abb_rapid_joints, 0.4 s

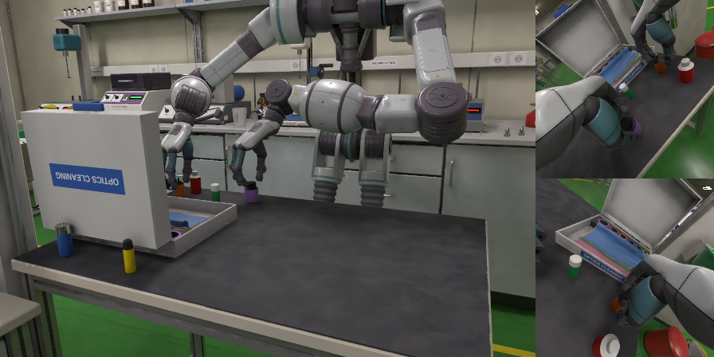R joints -1 60 -11 124 29 -60 42, 501 -376 66, 1 -1 -100, 100 -1 1, 48, tips 22 24 153, 30 92 155, 6 93 154. L joints 60 18 -90 120 14 -89 76, 431 -174 72, 0 0 -100, -94 35 0, 47, tips 21 -24 153, 29 -91 155, 6 -92 154. Torso joints 551. Base. Camera 1510 387 377, -88 -41 -25, -42 91 -3
T_ROB_R: MoveAbsJ [-0.8,59.7,-10.7,124.4,28.5,-59.6,41.6], vmax, fine, tool0;
T_ROB_R: g_MoveTo 48.1;
T_ROB_R: Set_thumb [21.5,24.2,153.0];
T_ROB_R: Set_index [29.7,92.2,154.5];
T_ROB_R: Set_middle [6.2,93.2,154.4];
T_ROB_L: MoveAbsJ [60.1,18.3,-90.2,119.8,13.6,-88.7,76.5], vmax, fine, tool0;
T_ROB_L: g_MoveTo 47.3;
T_ROB_L: Set_thumb [21.5,-24.0,153.0];
T_ROB_L: Set_index [29.5,-90.9,154.8];
T_ROB_L: Set_middle [6.2,-92.4,154.4];
Set_torso [551.5];
Set_base [0.0,0.0,0.0];

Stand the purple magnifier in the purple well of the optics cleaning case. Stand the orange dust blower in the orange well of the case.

T_ROB_R: MoveAbsJ [-1.0,58.8,-11.5,123.3,27.4,-58.5,41.2], vmax, fine, tool0;
T_ROB_R: g_MoveTo 43.9;
T_ROB_R: Set_thumb [21.5,24.6,153.0];
T_ROB_R: Set_index [30.7,90.8,154.4];
T_ROB_R: Set_middle [5.2,92.0,154.4];
T_ROB_L: MoveAbsJ [59.9,18.5,-91.2,119.0,12.9,-87.6,77.0], vmax, fine, tool0;
T_ROB_L: g_MoveTo 38.2;
T_ROB_L: Set_thumb [21.6,-31.0,151.9];
T_ROB_L: Set_index [29.5,-84.9,153.6];
T_ROB_L: Set_middle [6.2,-89.4,153.3];
